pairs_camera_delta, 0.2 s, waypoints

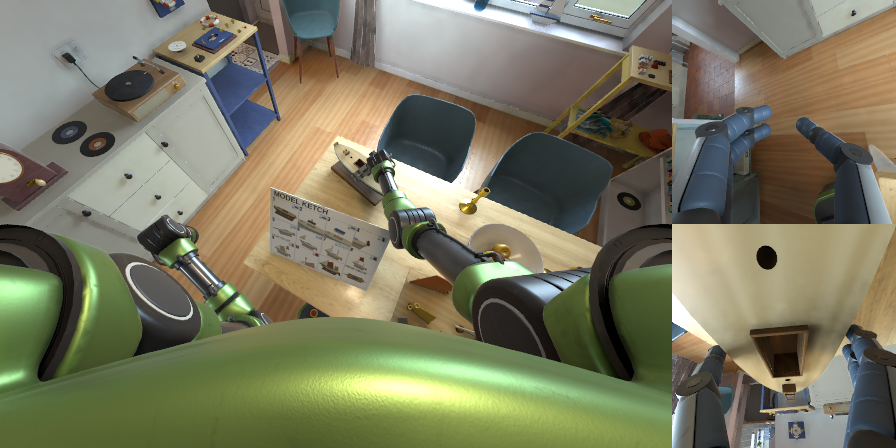R 138 -259 1056, -33 6 94, -72 63 -29, 126, tips 0 -75 146, 12 74 147, -12 74 147. L -552 89 755, -69 38 62, 52 -34 79, 27, tips 0 22 146, 12 -21 147, -12 -21 147. Base. Head 0 66. Camera 1732, 0 -41 -91

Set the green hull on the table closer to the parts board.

R: position x=+0 y=+0 z=+1 rotation rx=+0.0 ry=+0.0 rz=+0.0 thumb thumb_x=+0 thumb_y=+4 thumb_z=+0 index index_x=+0 index_y=-4 index_z=+0 middle middle_x=+0 middle_y=-4 middle_z=+0 | L: position x=+0 y=+0 z=+0 rotation rx=+0.0 ry=-0.1 rz=+0.0 grip=+1 thumb thumb_x=+0 thumb_y=+0 thumb_z=+0 index index_x=+0 index_y=-1 index_z=+0 middle middle_x=+0 middle_y=-1 middle_z=+0 | base forward=+0 left=+0 turn_left=+0.0
